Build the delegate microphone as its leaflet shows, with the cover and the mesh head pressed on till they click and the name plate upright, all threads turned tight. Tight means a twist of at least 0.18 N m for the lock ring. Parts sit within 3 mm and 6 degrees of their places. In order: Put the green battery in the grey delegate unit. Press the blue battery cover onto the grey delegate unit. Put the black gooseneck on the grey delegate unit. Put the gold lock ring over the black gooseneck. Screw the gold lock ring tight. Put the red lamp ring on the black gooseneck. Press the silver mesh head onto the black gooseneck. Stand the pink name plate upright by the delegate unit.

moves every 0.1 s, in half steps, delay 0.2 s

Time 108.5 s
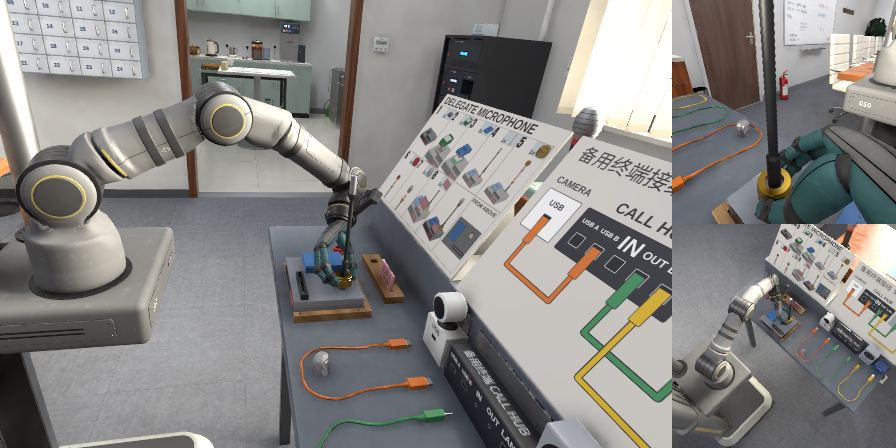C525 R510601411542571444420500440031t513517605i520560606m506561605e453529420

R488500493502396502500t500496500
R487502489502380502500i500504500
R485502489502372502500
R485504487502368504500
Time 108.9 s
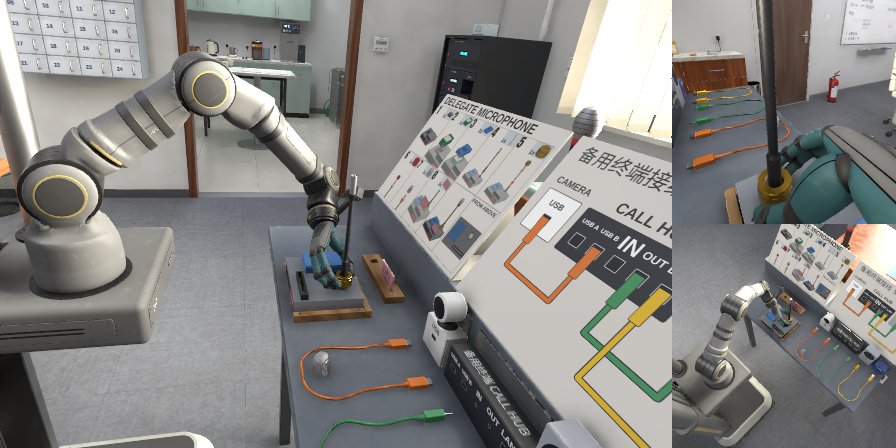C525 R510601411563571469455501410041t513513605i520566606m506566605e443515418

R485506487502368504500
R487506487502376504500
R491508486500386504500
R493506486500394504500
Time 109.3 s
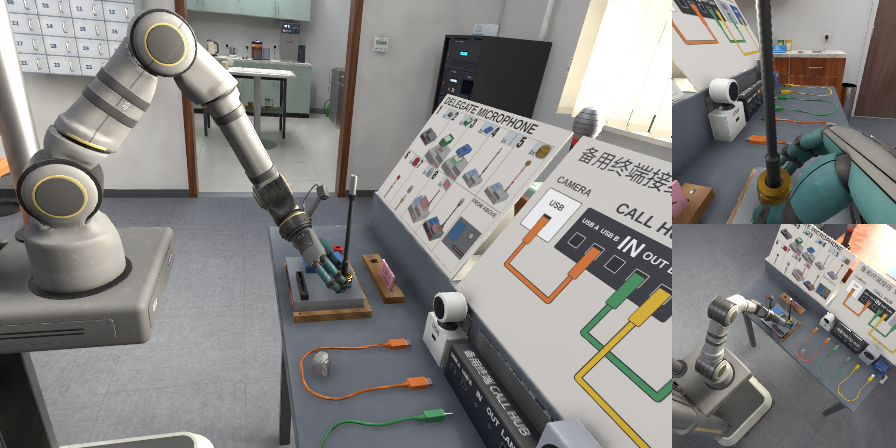C525 R509601411569571515521501402042t513512605i520567606m506567605e432503411

R499504484500400502500e496486418
R503502482502402500500
R507500484502402500500
R509500486502402500500
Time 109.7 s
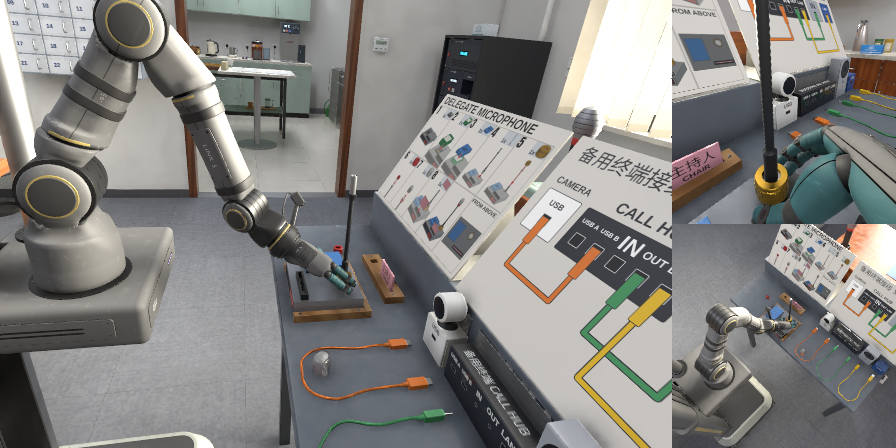C525 R508601410551572548568501427042t513512605i520567606m506567605e430500400

R509500488502400502500
R511502489502398502500
R512502491502394502500
R514502493502388502500
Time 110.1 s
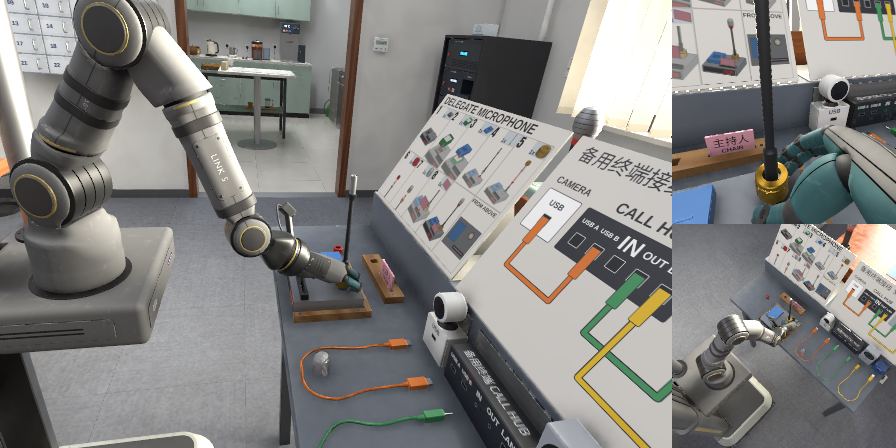C525 R509601410521571567595501469042t513512605i520567606m506567605e433502387

R516498497502378500500
R516498501502376500500
R516498503502380500500
R510500504502396502500
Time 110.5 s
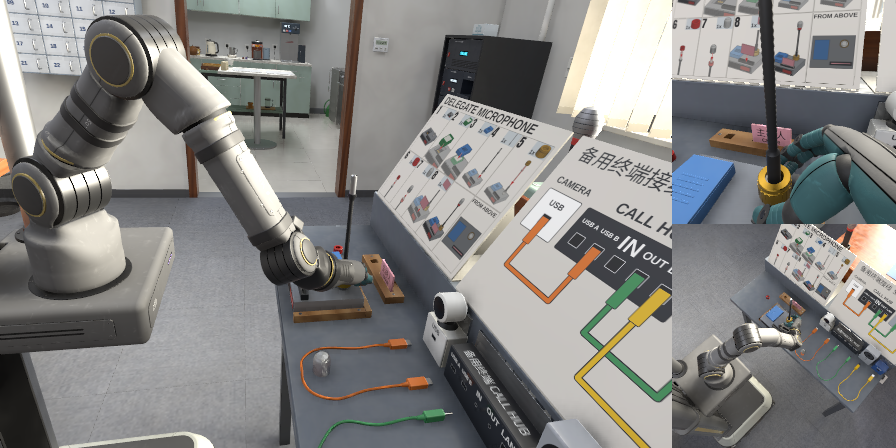C525 R510601410481571568596499528042t513512605i520567606m506567605e443512379

R506502504500420502500
R502502502500446500500
R502500502500470500500
hold
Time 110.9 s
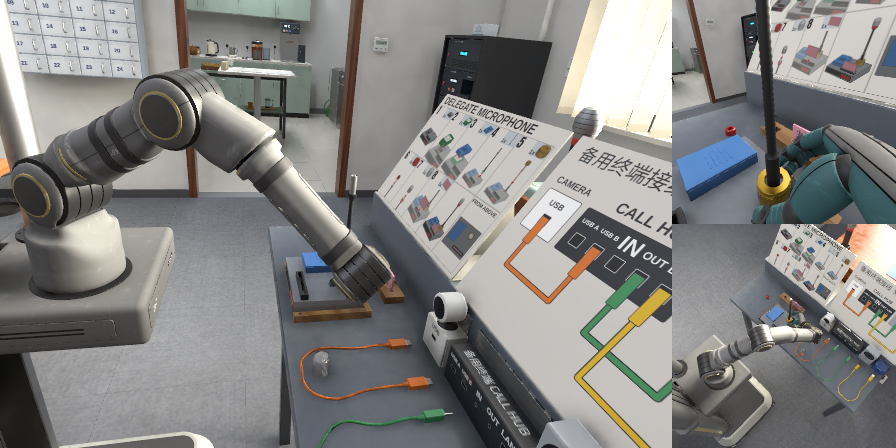C525 R511601410451570552573500569042t513512605i520567606m506567605e453525379

hold
hold
R500500500
hold
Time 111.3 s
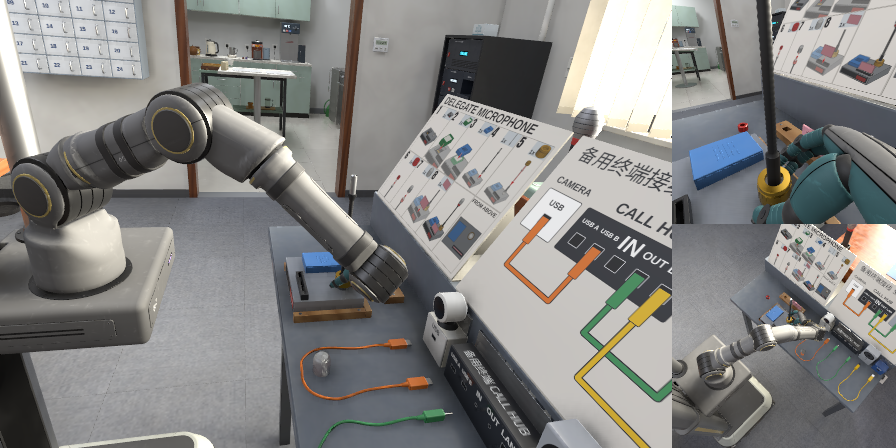C525 R511601410448570549568500573042t513512605i520567606m506567605e455527379

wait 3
R500500502
hold
hold
R500498502t500506500i500494500m500496501
R502498502498502500500
Rt500506500i500494500m500495500
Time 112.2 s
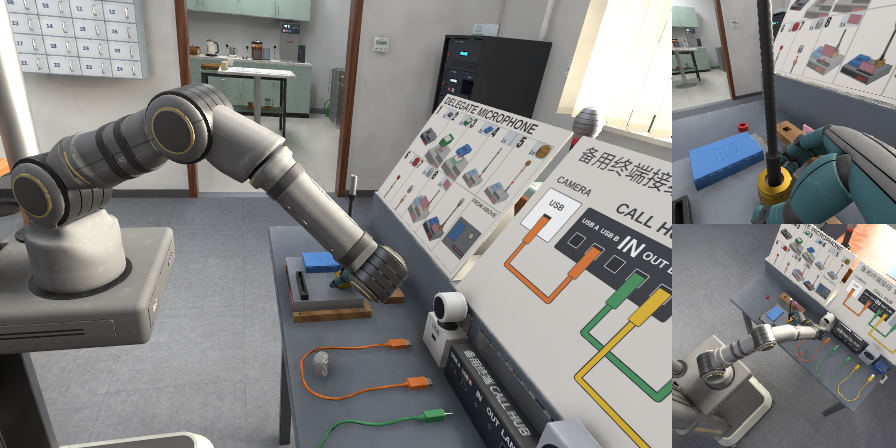C525 R511601410448570549568499573040t513513605i520565606m506566605e455527379

Rt500505500i500493500m500494500
R500500500500502500500t500500499i500493500m500494500
Ri500493500m500495500
R500500500500502500500t500502499i500497499m500499499
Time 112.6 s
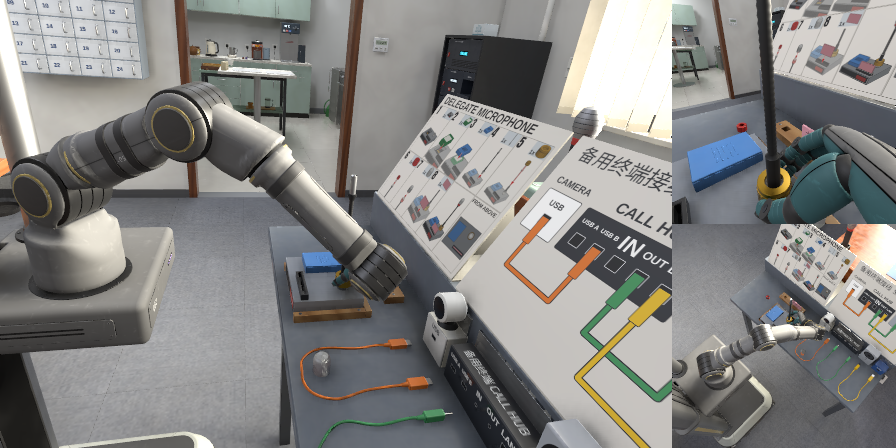C525 R511601411449571549569500572028t513518605i520558606m506559606e455526379

R498498498500504500500t501513498i499494498m500496498
R498498496500508500500t502524494i498489496m499491496
R498498496500518500500t503530490i497485495m499487495
R496500494500536500500t503528490
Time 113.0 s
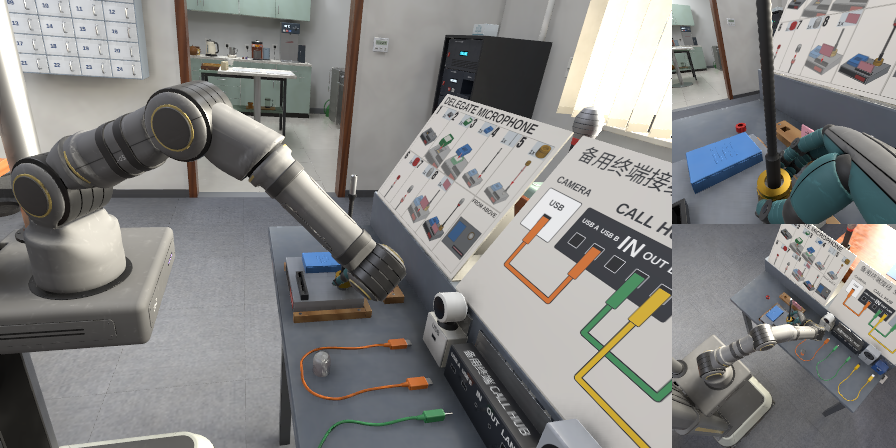C525 R511601411450571550570500571025t513519604i521556606m506558605e454526379

R494500492498558500500i498484495m500486495
R492502490498578502500
R488502491498592502500
R486502491498600502500
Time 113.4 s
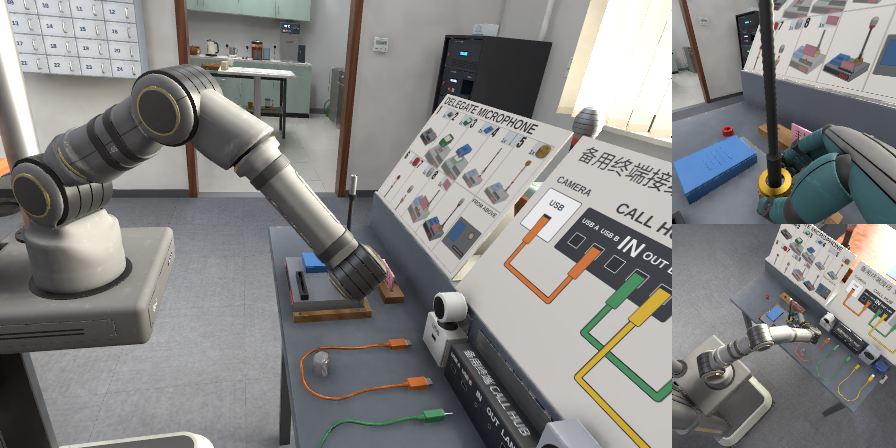C525 R511601411463571560585500553024t513520604i521556606m506558605e449519379

R484502493498604502500
R484502493498604502500
R484502495498602502500
R484502497498600502500
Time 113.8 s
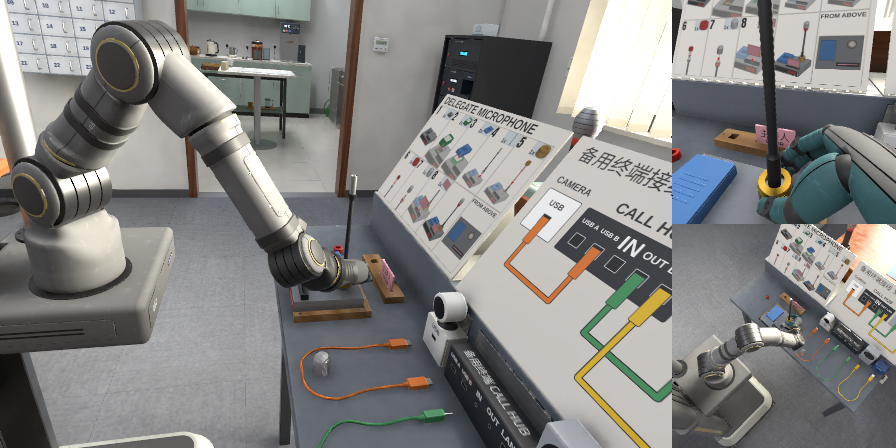C525 R510601410498571571600500503024t513520604i521556606m506558605e438507380

R484502499498598502500
R484502501500598500500
R484502503500598500500
R484502507500598500500
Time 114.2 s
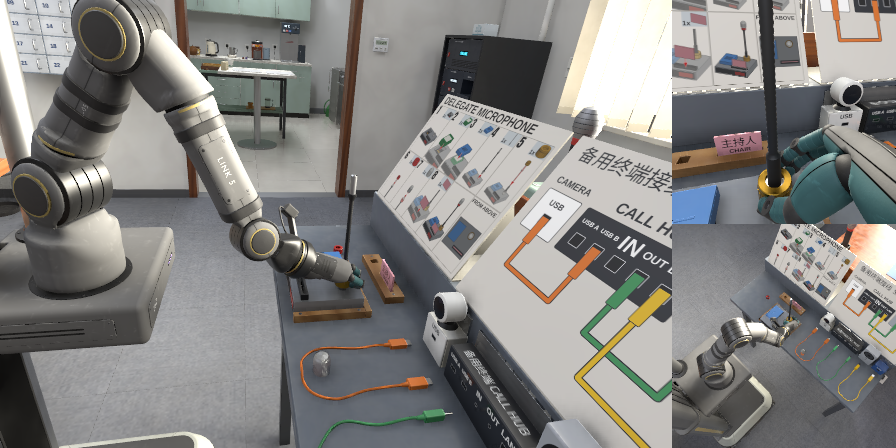C525 R510601410532571563589500454024t513521604i521556606m506558605e432501389

R486502509498600502500
R487502511498602502500
R489500513498604502500
R491500512500606502500
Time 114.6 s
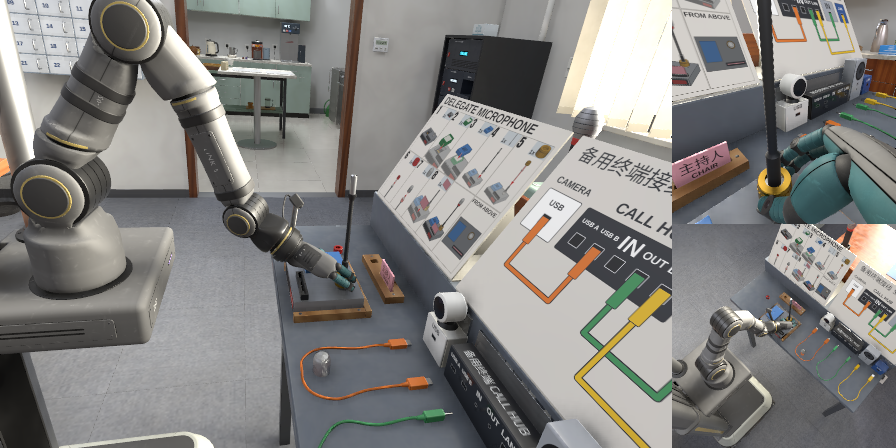C525 R510601411559571539555500417024t513521604i521556606m506558605e431501402

R493500514500606502500
R495500514500608502500
R497500514500608502500
R499500514500608500500
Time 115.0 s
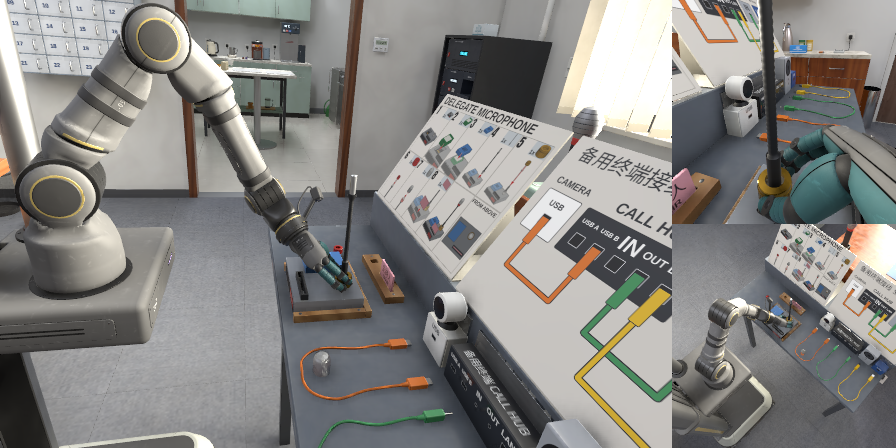C525 R509601411570571504505500400024t513521604i521556606m506558605e435506411

R501500514500608500500
R503500514500606500500t506526491i496483494m498485494
R505500512498604500500
R504500510498594500500
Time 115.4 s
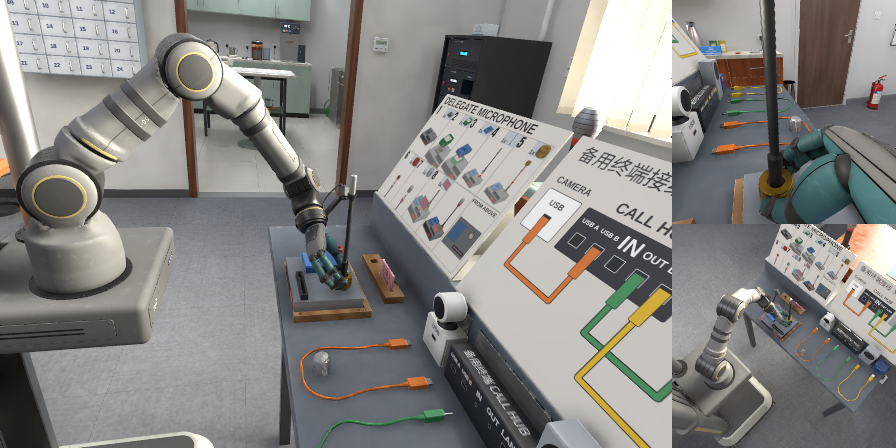C525 R510601411562571467452501412024t510521604i522557606m507560606e445517418

R506500506498578500500
R506500504500556500500t511525491i497481493m499484493
R504502502500536500500
hold
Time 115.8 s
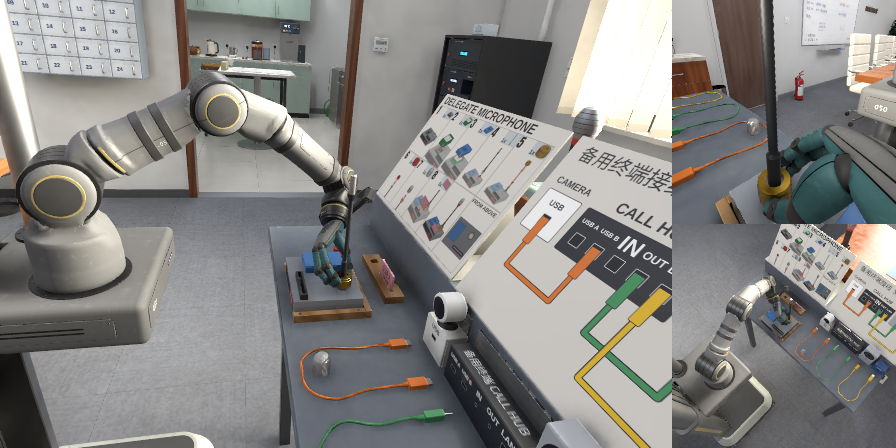C525 R510601412542571444420500440023t507523603i521558606m505559606e452530420

Rt514524492i495481493
hold
Rt515524492i494480492
hold
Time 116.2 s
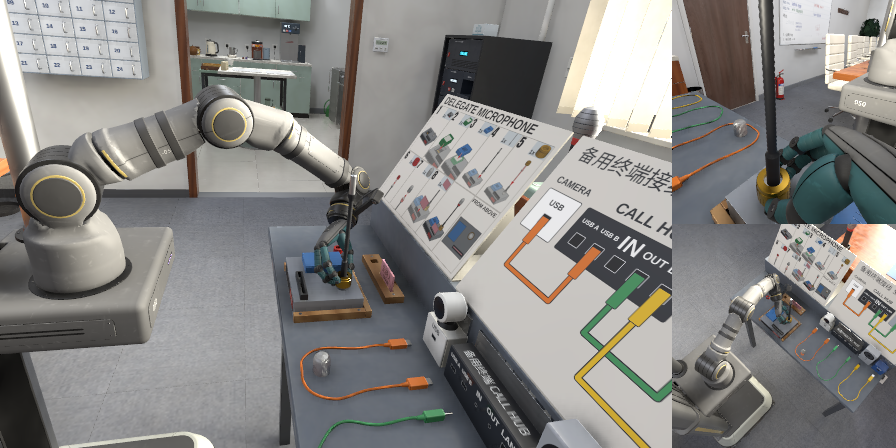C525 R510601412538572442416500445023t507523603i522558606m505559606e454532420

R502500498500500500500
hold
hold
hold
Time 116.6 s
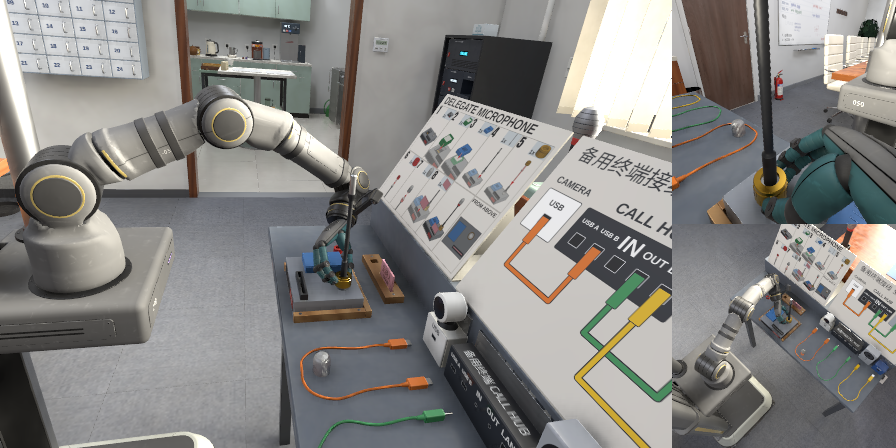C525 R509601413538572442416500445023t510522603i519558606m505557605e454532420

Rt509517495i499486496m500491496
R508500494498504496500t502504499i500497499m500498499
R508500494496504496500t500499500i500501500m500501500
Rt500498500i499501500m500501500
Rt501498500i499501500m500502500
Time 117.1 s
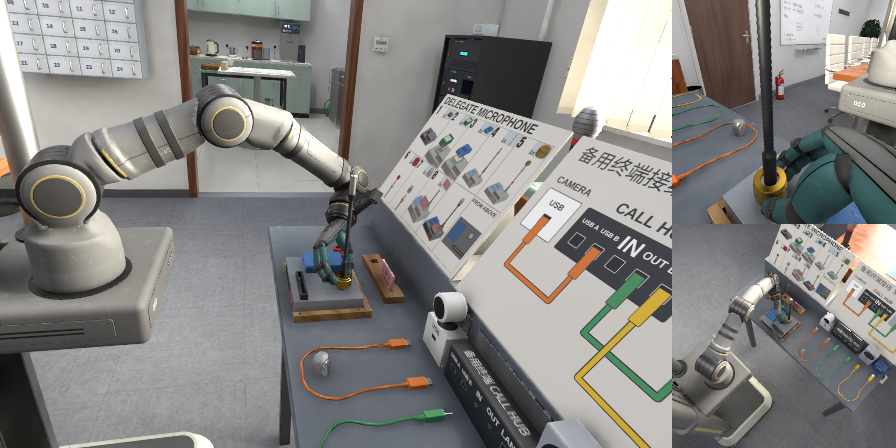C525 R509601413538572442416500446025t509521603i519560606m505558605e454532420

Rt501498500i499502500m500502500
Rt502493500i500506499m500507500
Rt502492501i501508499m500509500
Rt502493501i501505500m500508500
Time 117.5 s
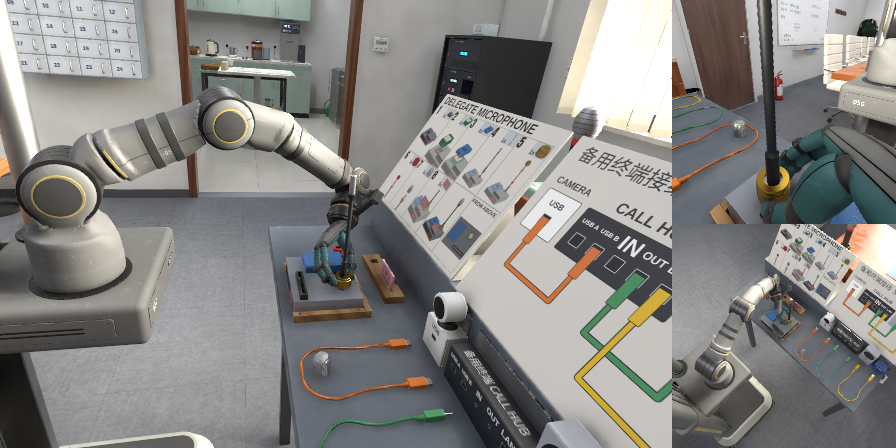C525 R510601412538571441416500446032t510518603i518563606m505562605e454533420

Rt502497501m500502500
Ri501499500
hold
hold
hold
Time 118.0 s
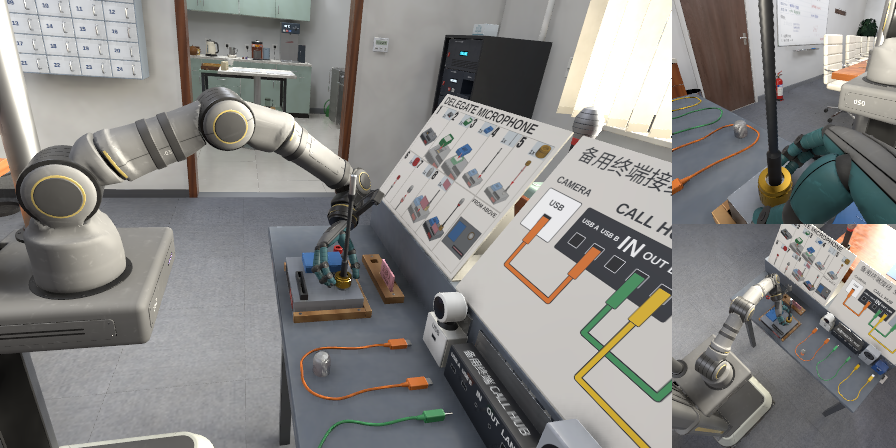C525 R510601412538571440416500446043t512512605i520567605m505568605e454533420

R498494502
R491480514
R481466531500498500500
R471456555500490500500
R466458574500478500500
R466472586500464500500
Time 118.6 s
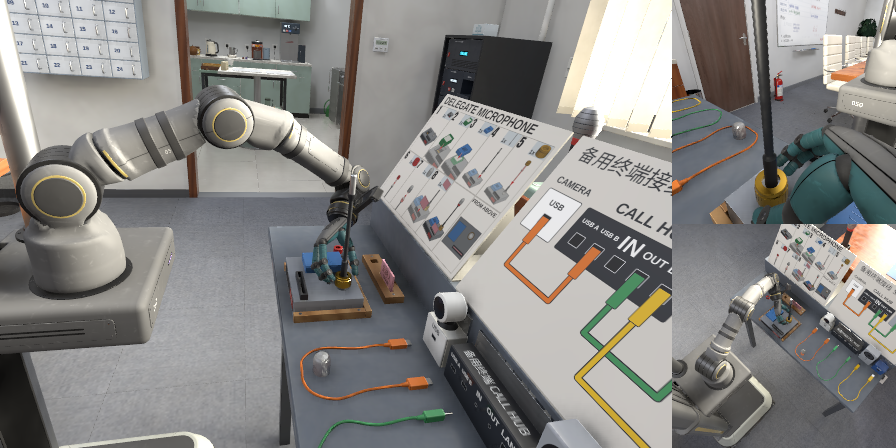C525 R508598414538571440416500446043t512512605i520567605m505568605e452531421

R468488592500456500500
R471500594500450500500
R472508591500448500500
R474508585498446500500
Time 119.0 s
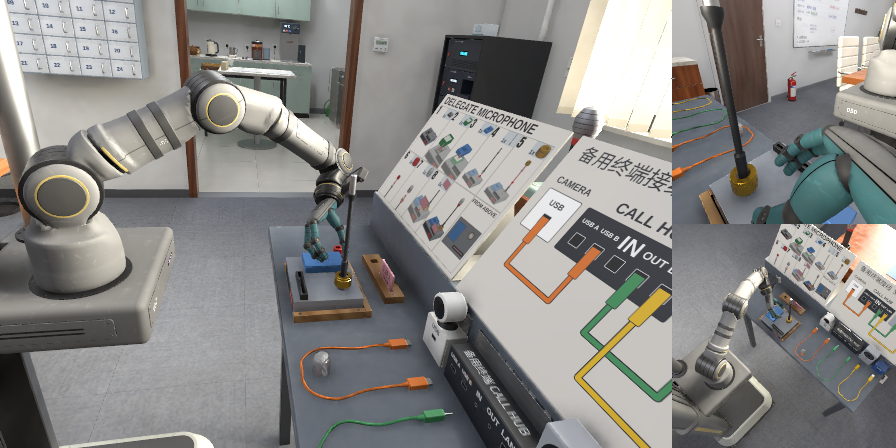C525 R504594427548571448426500432043t512512605i520567605m505568605e447526426

R474510575498446500500
R477508563500446500500
R480508549500448500500
R484508537500448502500
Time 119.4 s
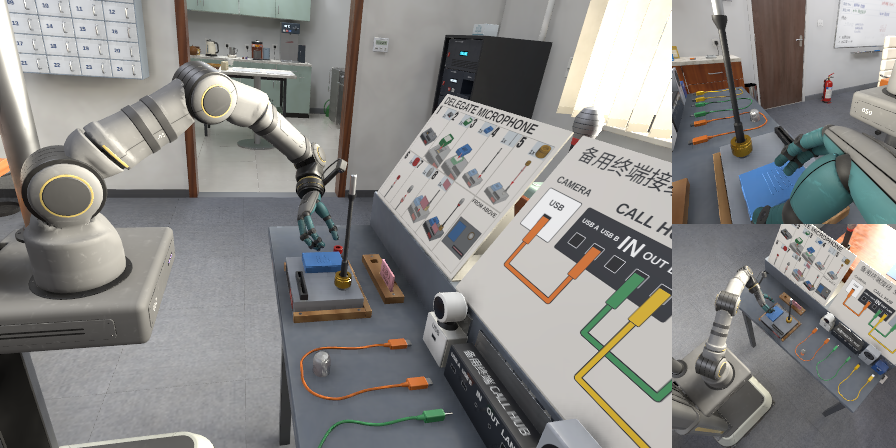C525 R500595440560570462448499415043t512512605i520567605m505568605e442523430

R489508525500448502500
R493508518500446500500
R495508512500446500500
R496508508500446500500
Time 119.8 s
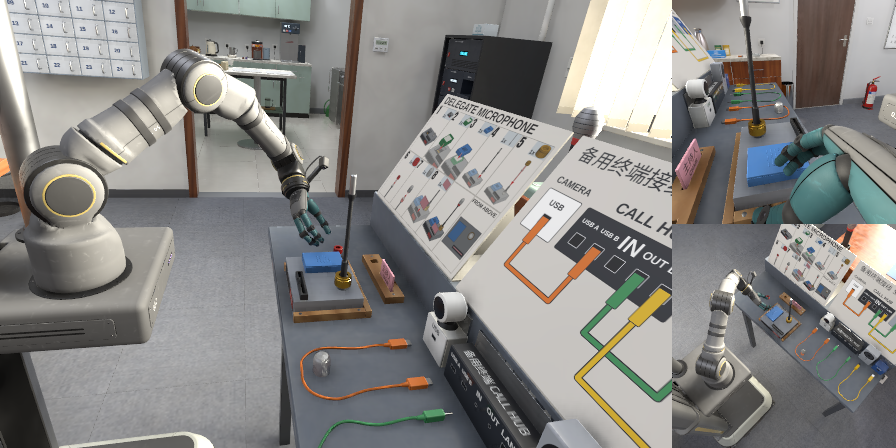C525 R498597447568570480472499404043t512512605i520567605m505568605e438518429

R496506506500446500500
R496506508500448500500
R497508512500448500500
R497510520500448500500
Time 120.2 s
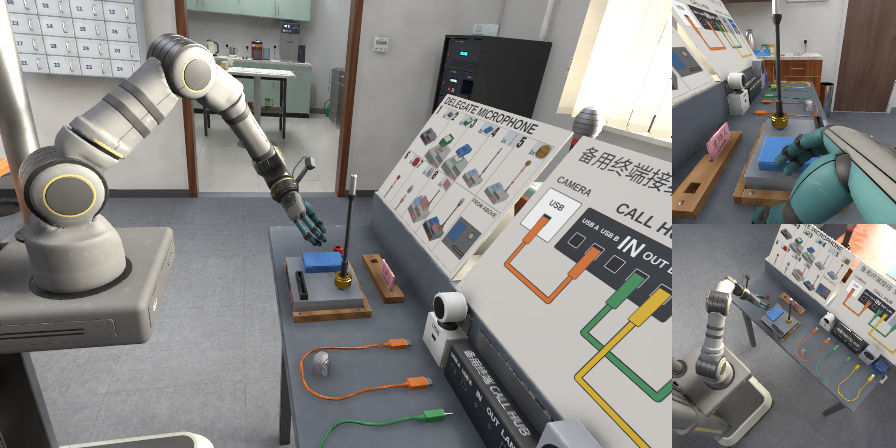C525 R498598449571570499500499400043t512512605i520567605m505568605e434512426

R499514528500450502500
R504520532498456502500
R509522530500466502500
R513522521500478500500
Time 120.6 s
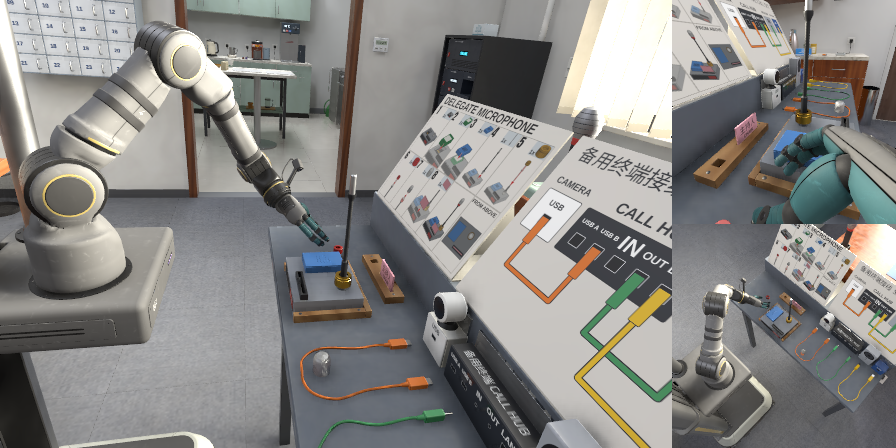C525 R497600453569570518526499404043t512512605i520567605m505568605e432510425

R513518513
R510512508
R506506502500498500500
hold
